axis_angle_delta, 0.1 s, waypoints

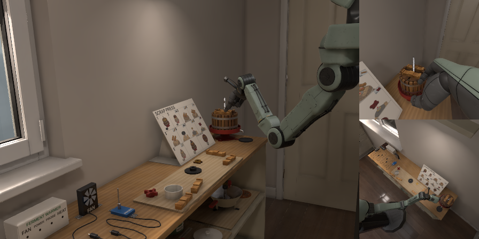R 786 -188 1021, 54 15 -83, 39 -92 8, 24, tips 19 27 149, 19 86 150, 8 52 89, -13 49 80. Camera -533 1279 1408, 75 -63 -22, -65 -76 -4

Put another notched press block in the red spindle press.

position: -2.8 4.7 -0.4; rotation: -0.81 0.36 0.46 7.7; gripper: 2.4; thumb: 0.0 0.0 0.0; index: 0.0 0.0 0.0; middle: 0.0 0.1 -0.1; ring: 0.0 0.1 -0.2
